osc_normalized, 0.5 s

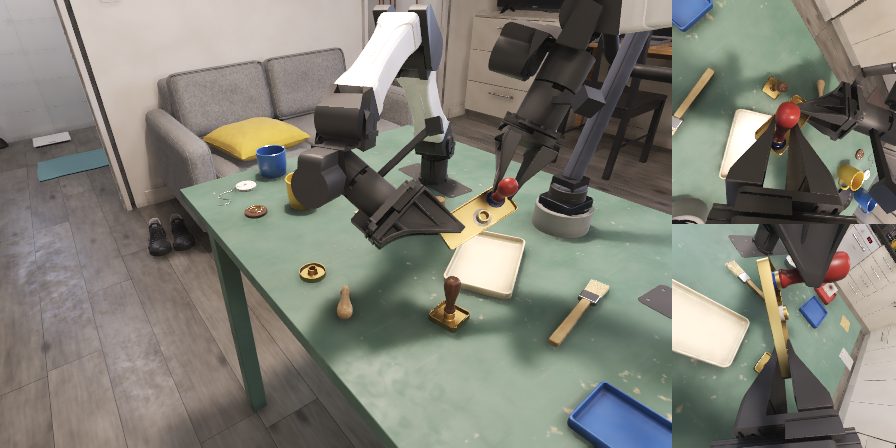R 329 50 134, -38 77 -51, 40 64 66, 9. L 282 85 192, 53 1 -85, 58 -73 36, 18. Camera 713 426 450, -40 -76 -51, -87 49 -5

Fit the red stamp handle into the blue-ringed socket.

[-0.022, -0.026, -0.009, -0.040, 0.027, -0.001, 0.91, -0.018, -0.018, -0.009, -0.026, 0.028, 0.008, 0.77]
